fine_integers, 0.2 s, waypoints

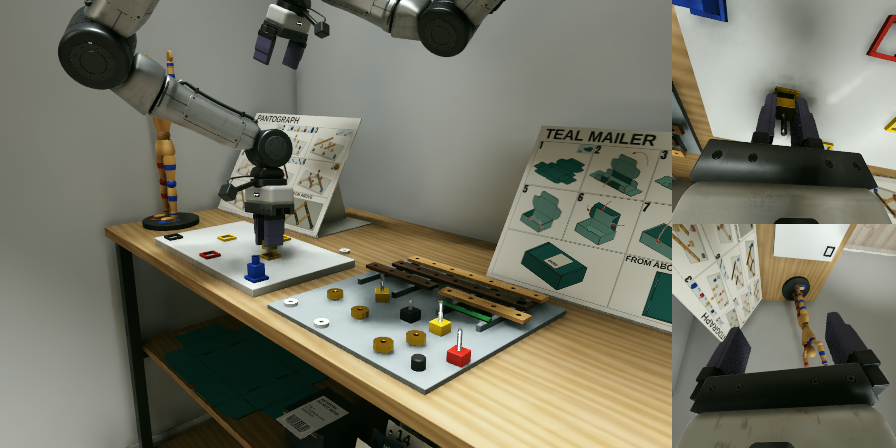R 494 237 396, 15 35 -93, -85 53 6, 94. L 272 246 53, -14 1 -99, 77 63 -10, 21. Camera -702 146 336, 97 -3 -25, -3 -100 -1
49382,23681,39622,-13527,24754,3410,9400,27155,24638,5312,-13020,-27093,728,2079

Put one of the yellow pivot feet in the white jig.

49375,23729,39629,-13486,24861,3369,9400,27153,24639,4312,-13077,-27049,646,0
